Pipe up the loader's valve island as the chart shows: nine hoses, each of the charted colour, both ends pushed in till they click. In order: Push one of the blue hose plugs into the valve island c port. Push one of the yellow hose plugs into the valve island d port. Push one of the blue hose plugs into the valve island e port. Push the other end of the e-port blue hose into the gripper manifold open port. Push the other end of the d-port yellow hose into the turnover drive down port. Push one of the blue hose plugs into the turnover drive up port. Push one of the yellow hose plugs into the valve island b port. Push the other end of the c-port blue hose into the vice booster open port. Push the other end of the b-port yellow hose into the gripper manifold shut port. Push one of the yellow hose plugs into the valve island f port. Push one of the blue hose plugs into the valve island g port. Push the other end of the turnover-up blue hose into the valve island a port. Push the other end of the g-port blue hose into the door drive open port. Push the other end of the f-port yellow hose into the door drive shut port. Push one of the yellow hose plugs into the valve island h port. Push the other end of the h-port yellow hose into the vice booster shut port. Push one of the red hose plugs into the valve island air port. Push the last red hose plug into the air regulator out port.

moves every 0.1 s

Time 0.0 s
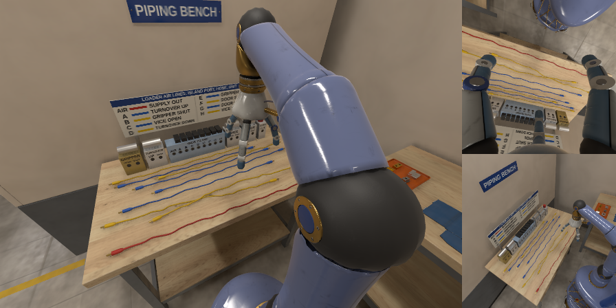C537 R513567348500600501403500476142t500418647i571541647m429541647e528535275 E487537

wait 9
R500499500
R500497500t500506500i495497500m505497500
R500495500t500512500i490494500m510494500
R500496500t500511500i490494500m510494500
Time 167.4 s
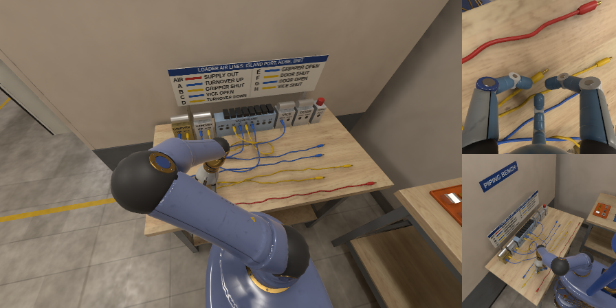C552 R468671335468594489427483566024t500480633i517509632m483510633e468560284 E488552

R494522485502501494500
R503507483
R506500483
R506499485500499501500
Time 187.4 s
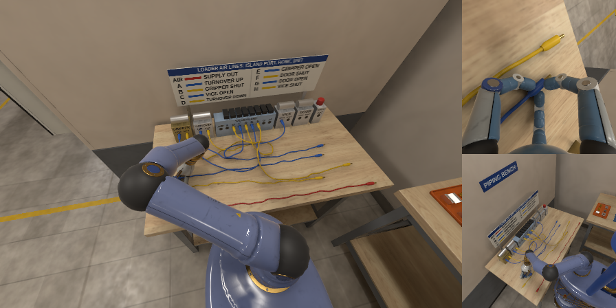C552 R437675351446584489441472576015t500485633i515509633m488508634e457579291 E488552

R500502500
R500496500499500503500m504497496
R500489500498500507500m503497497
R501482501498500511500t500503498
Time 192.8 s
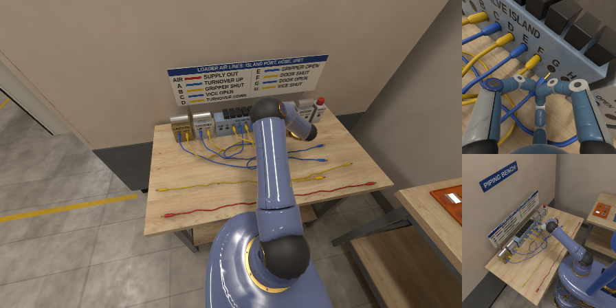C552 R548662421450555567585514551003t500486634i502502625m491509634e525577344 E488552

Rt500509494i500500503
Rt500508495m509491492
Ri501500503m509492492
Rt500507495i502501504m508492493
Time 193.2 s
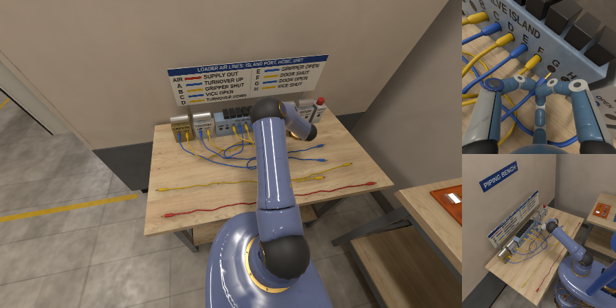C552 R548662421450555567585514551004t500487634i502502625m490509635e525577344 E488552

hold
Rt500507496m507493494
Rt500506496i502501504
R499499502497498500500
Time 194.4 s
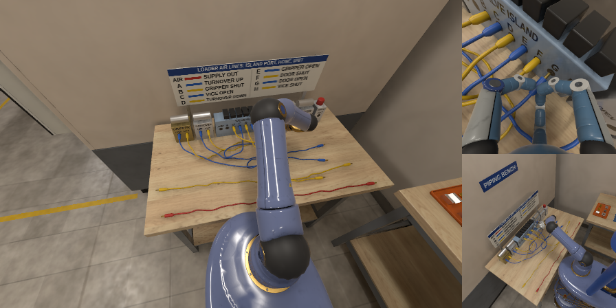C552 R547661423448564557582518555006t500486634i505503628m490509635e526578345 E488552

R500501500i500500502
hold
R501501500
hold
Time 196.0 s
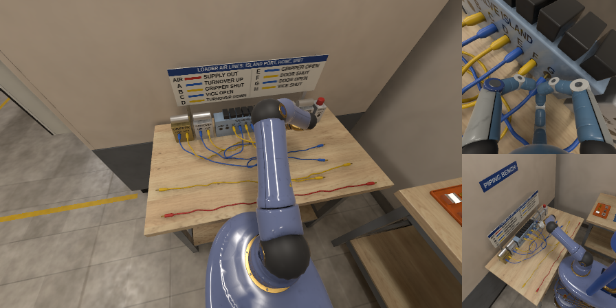C552 R547661425448564557582518555006t500486634i505503628m490509635e526579345 E488552

Rt500505497i499500500
R499500502i498499499m507495495
Rt500506496i497499498m508494494
hold
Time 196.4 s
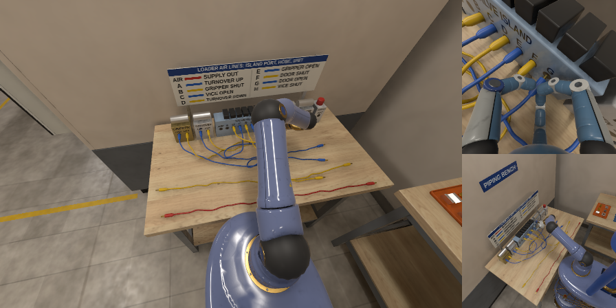C552 R547661426448564557582518555005t500486634i504503627m490509635e526580345 E488552

hold
R499501501508505502500t500510494i494496496m513491490
R498502501516510503500t500516489i489493490m520487482
R498501501519512504500t500519486i486492487m523485477e494498499
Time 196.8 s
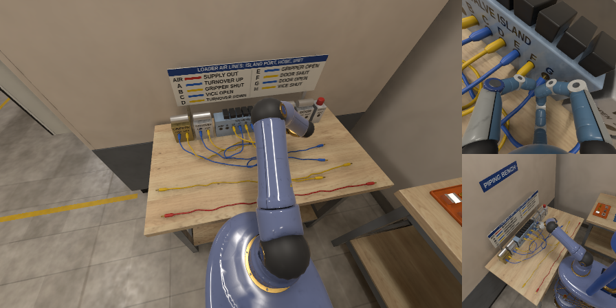C552 R547661426452552570586513549003t500487634i498499621m492511635e526578345 E488552

R499500501519512504500i489494491m522484477
R499500501519512503500t500519485i496498502m521480476
R500499501517511503500i498499504m520479477
R502502502507506501500t500517487i498501506m512484486
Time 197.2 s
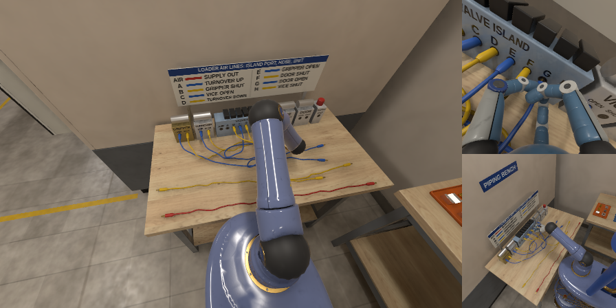C552 R546661427462531587592507538002t500492632i492492617m503507629e525580346 E488552

R503502503497499499500t500516488i497502504
Rm512485485
Rt500518486i496502501m513484483
R503504503499500500500
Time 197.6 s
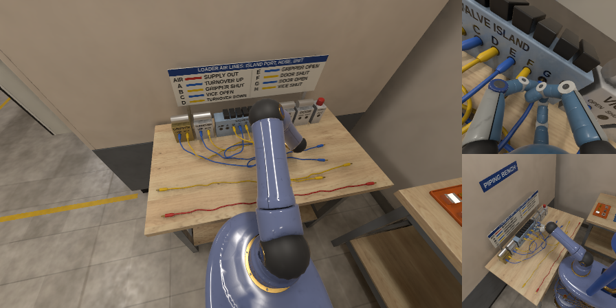C552 R546660427460534585591507540002t500493633i492491618m503506630e525579345 E488552

hold
hold
R504502503i498501501m513486483
R504501503t500511490i504505505m507490488
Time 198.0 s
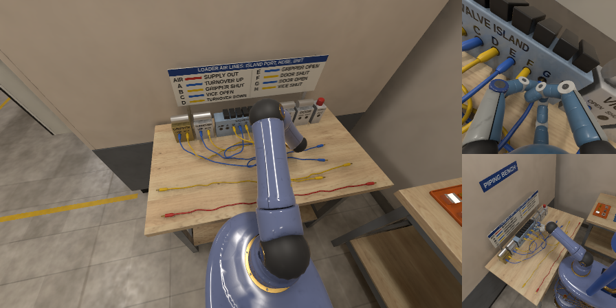C552 R546660427460534585591508540002t500493633i492490618m504506630e525579345 E488552

Rt500497498i517512512m493498498
R503503501t500487500i524517514m482505502
Rt500486501i522516514m481505503
Ri519513512
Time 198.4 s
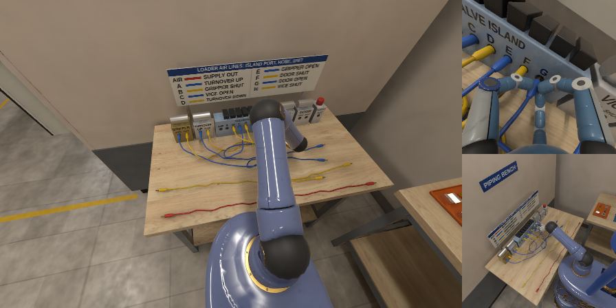C552 R547661427460535585591507540015t500481633i511504630m487509632e525579345 E488552

Rt500497500i509508505
Rm497500500
hold
hold
R500500500500501501500
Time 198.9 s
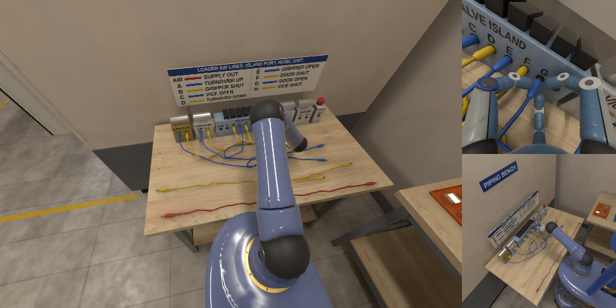C552 R547661427460535585591507540024t500480633i517510633m483510632e525579345 E488552

R500501498498507506500
R499503497496513512500e495495497
R498503496496515516500
R498504496496515516500
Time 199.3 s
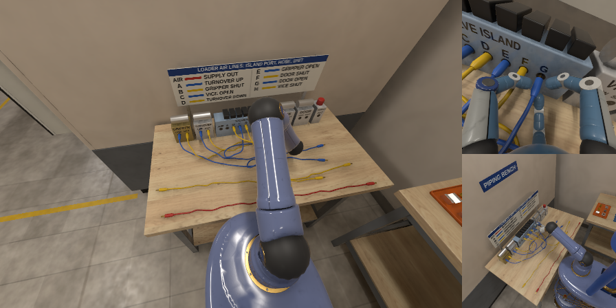C552 R547662426469533589594524525024t500480633i517510633m483510632e524577344 E488552

R499504496495515515500
R499503496496514514500
R499502498498509509500
R500501499499504503500m500500501
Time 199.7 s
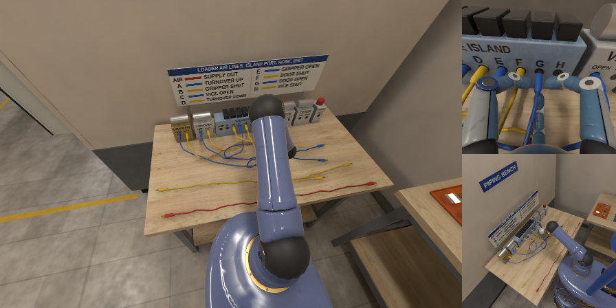C552 R547663425479532592590543505024t500480633i517510633m483510632e524574342 E488552

hold
hold
hold
hold
Rt500505500i496497500m505497500
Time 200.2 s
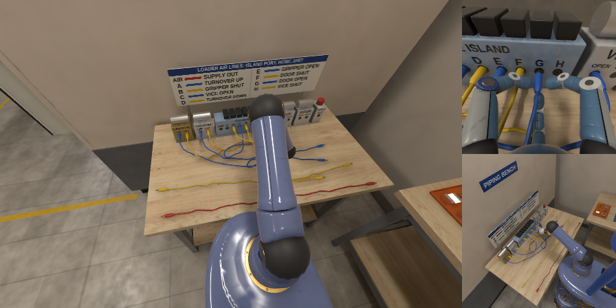C552 R547663425480533592590543504024t500480633i517510633m483510633e524574342 E488552

R499499501
R499499502t500505500i495497500m505497500e497502501
R499500503t500504500i495498500m505497500e497503501
R499500505t500499500i495498500m505497500e499502501
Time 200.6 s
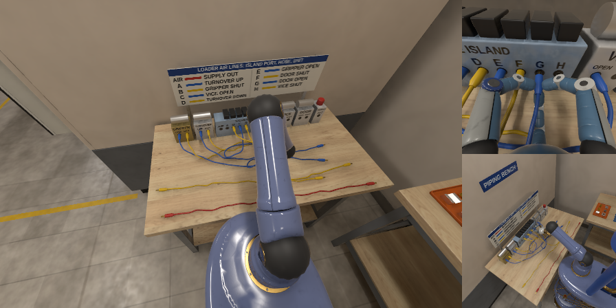C552 R547663425480533592590543504012t500485633i512507633m488507633e523574342 E488552

R499500506i498499500m501500499e499502501
R498500507t500506496i492495494m509495493
R498501506t500514491i485491486m516491485
R498500506t500517489i481488482m519489482
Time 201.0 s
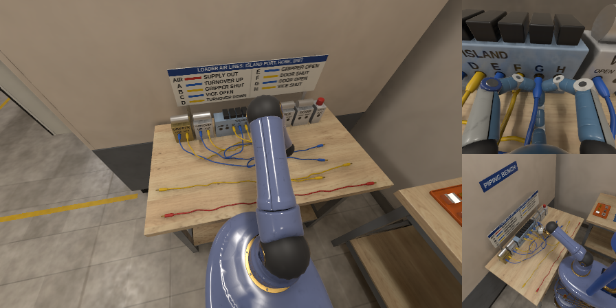C552 R546663428480532593590543504010t500485632i510508633m491506631e522575343 E488552

R498501507t500517489i480487481m519488482
hold
hold
R499502500
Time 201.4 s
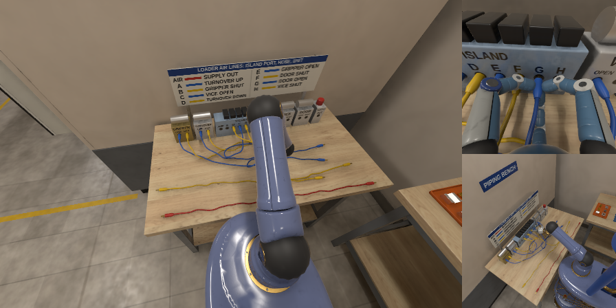C552 R546662428480532593590543504009t500485632i510508632m492506631e523575343 E488552

R500502496
R500502495
R500502496
Rt500517487i479487479m517487483
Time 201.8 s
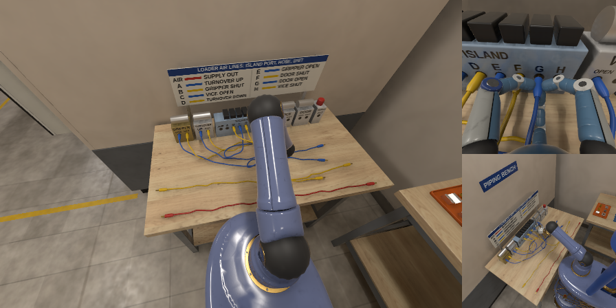C552 R546662427480532593590543505009t500485633i511507633m493507631e523575342 E488552

hold
R500500500500500500500
hold
R500500499
hold
R500500500500500500500
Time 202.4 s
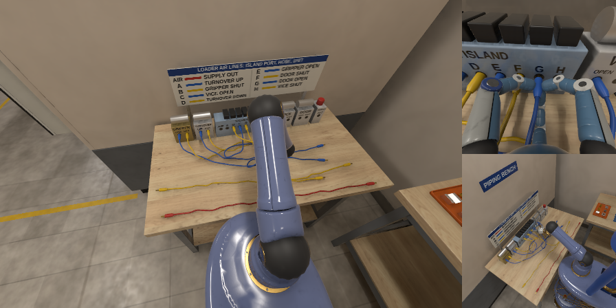C552 R546662427480531593590543505009t500485633i511507633m493507631e523575342 E488552

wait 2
Rm516487484
Rt500516488i480487481m516488485
Rt500508495i489493492m508493494
Rt500499500i499500500m501500500
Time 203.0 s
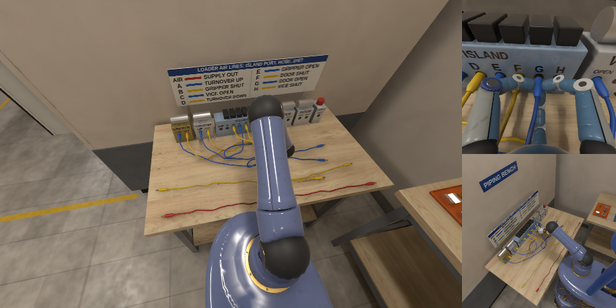C552 R546662427480531593590543505009t500485633i511507633m493507632e523575343 E488552

Ri501501500m499500500
Rt500498500i502501500m499500499
Rt500498500i502501500m499500499
Rt500496500i503502500m498501499
Rt500495500i505502500m492503500
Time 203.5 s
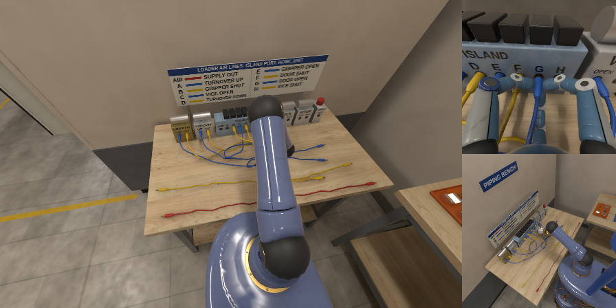C552 R546662427480531593590543505015t500482633i513509633m490508632e523575343 E488552

Rt500498500m491503500
Rm493502501
Rm498500501
R500500497
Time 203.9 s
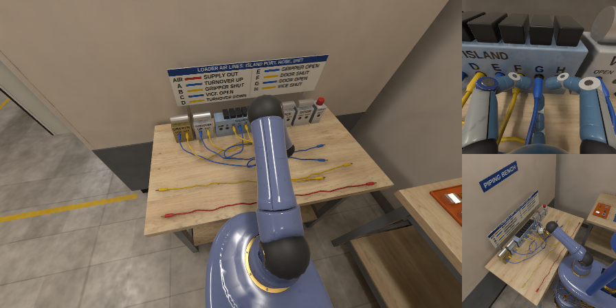C552 R546662427480531593590543505025t500480633i517510633m482511632e523575343 E488552

R501501494499500500500i500500499
R501502494498500500500
hold
hold
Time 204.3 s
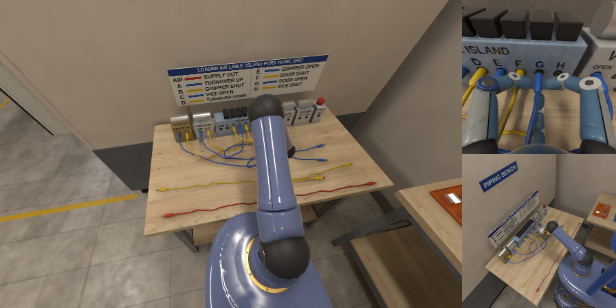C552 R547663425480533592590543504024t500480633i517510632m483510633e523574342 E488552

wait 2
Rt500503500i498498500m502498500
R500500499t500505500i496497500m504497500
Rt500505500m504497500
Rt500504500i496498500m505498500
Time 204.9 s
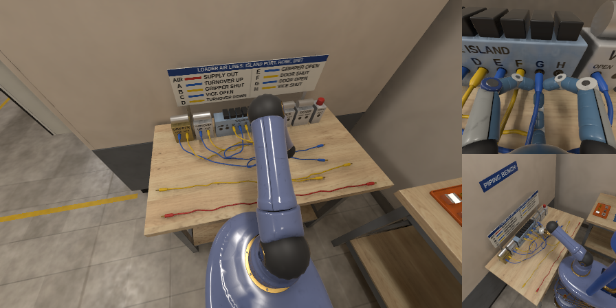C552 R547663425480533592590543504016t500484633i514508632m486508633e523574342 E488552

Rt500499500i496498500m505498500
Ri498499500m505498500
Ri501500500m505497500
Rt500503498i496498497m504498497
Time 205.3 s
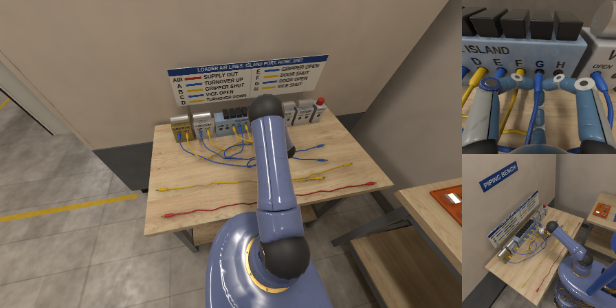C552 R547663425480533592590543504012t500483633i512507633m491505633e523574342 E488552

Rt500510495i488493492m510494491
Rt500513492i483491487m514492486
Rm514492488
R500500502t500513492i483490486m514491487
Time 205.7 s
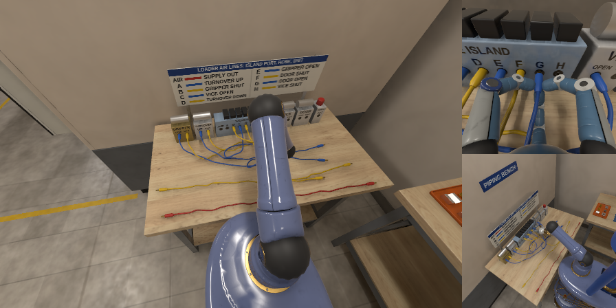C552 R547663425480533592590543504009t500485632i512508633m493505631e523574342 E488552

R499500504t500514490i481488484m515490485
R499501506t500515489i480487482m517489483
R498502507t500516489i479486481m518489483
R498502509i480486481
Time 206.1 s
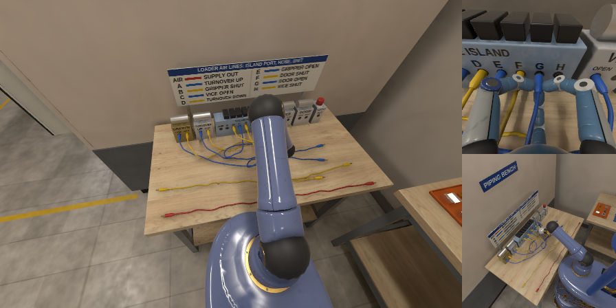C552 R546663427480532593590543504009t500485631i511509632m492505631e523574343 E488552

R498502511
R497502512
R497502512
hold
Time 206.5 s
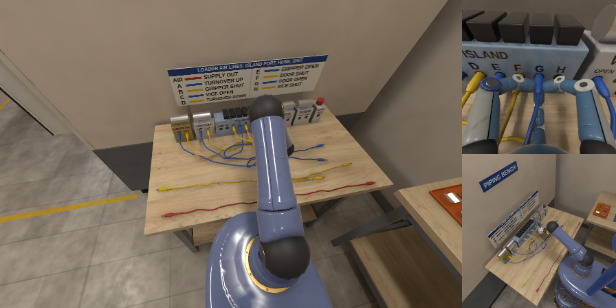C551 R546663428480532593590543504009t500485631i510509632m492505631e523575343 E488552

R498501508
R499501503
R500501497
R500501497
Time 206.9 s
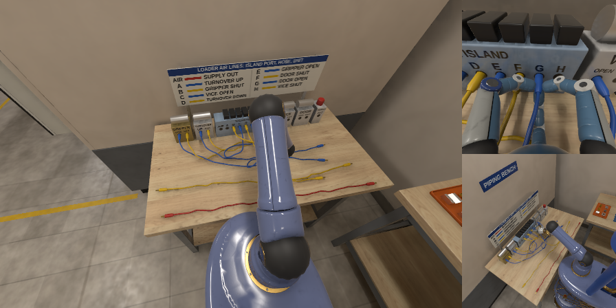C552 R546663427480532593590543504009t500485632i510509633m492504631e524574342 E488552

hold
hold
R500500500500500500500
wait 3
R500500499i481486482
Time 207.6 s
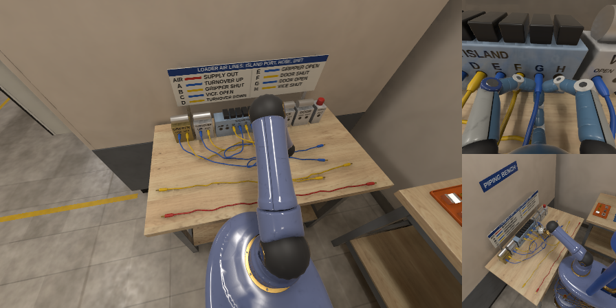C552 R546663427480532593590543505009t500485632i510509633m492504631e524574342 E488552

R500501497t500509494i489490489m510495491
Rt500500499i501497497m497502499
R500501497t500495501i507501500m491506501
R500501497499500499500t500494501i508502500m490506501
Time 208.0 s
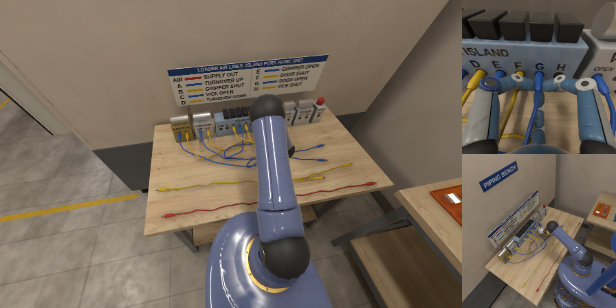C552 R546663426480532593590543504013t500484632i512508632m489506631e524574342 E488552

Ri507502501
Rt500498500i503501501m497502501
hold
R501499499m501500500
R502498496i499500500
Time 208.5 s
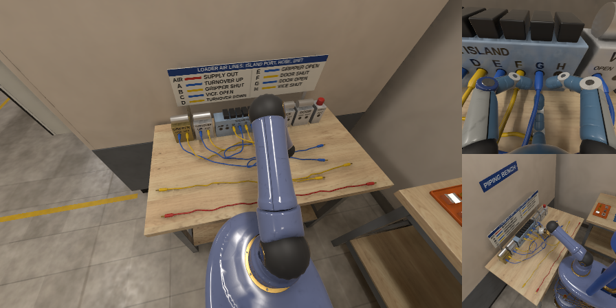C552 R546663426480533592590543504025t500480633i518510633m482511633e524574342 E488552

R506497493
R513493491
R519486488498501500500t500501500
R522473482493505497500e500468479
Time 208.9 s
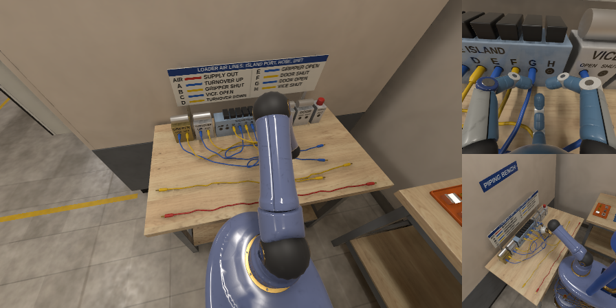C552 R552660422481534592590543503024t500479633i517510633m483510633e527570340 E488552

R528466477487509494500e494455466
R538473474481513492500e497455462
R549483474477516491500e510460462
R553491474476517490500e525466464
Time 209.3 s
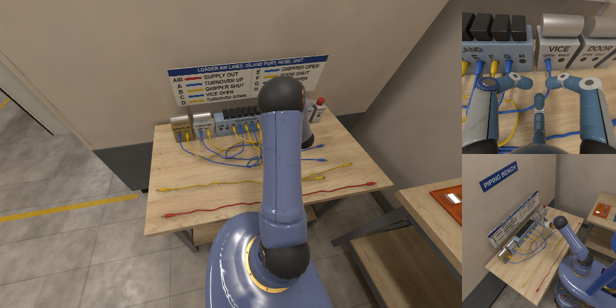C552 R569649411502557582593530477024t500480633i517510633m483510633e527552325 E488552

R550496477477516490500e532476470
R539500483482512492500e530487480
R530502488486510493500e529494486
R526503490488509494500
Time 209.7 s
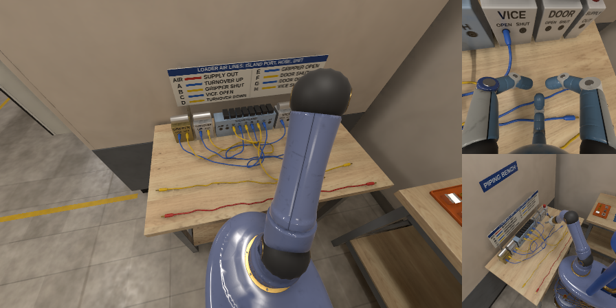C552 R587650402524575562588509454024t500480633i517510633m483510633e540545316 E488552

R529504490487509494500
R540509487483513492500
R546517483479516491500
R536525486480514492500
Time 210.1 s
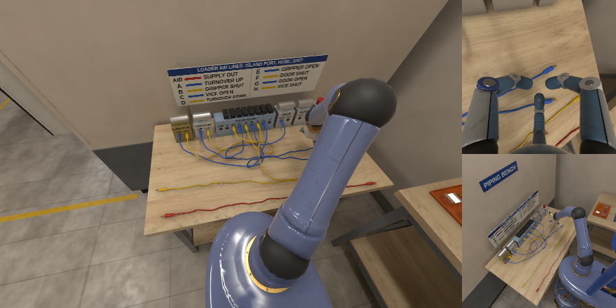C552 R605654396543583536578486438024t500480633i517510633m483510633e558549315 E488552

R524526490485510494500
R512517495492506496500
R503506499497502498500
hold
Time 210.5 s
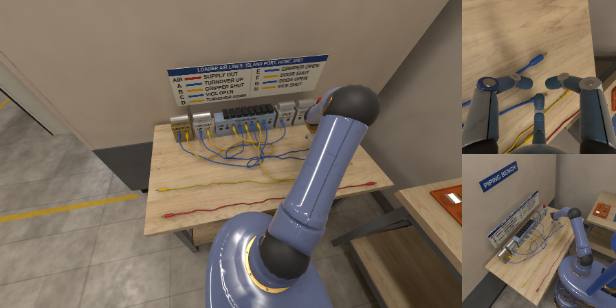C552 R612661393551584519570473434024t500480633i517510633m483510633e560556322 E488552

R499500499
R502503503
R513513515500502500500e512519513
R522524524500504500500e518533521
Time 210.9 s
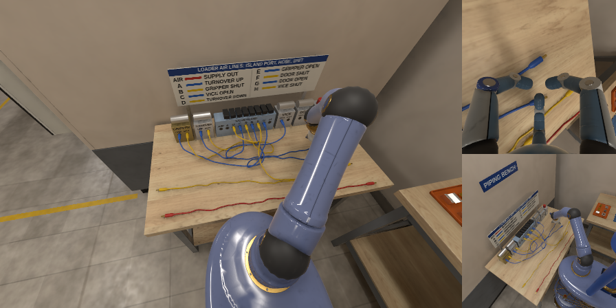C552 R614663395551584518569473433024t500480633i517510633m483510633e562559325 E488552

R520530521501504500500e514533521
R512528512501502499500
R505516505
hold
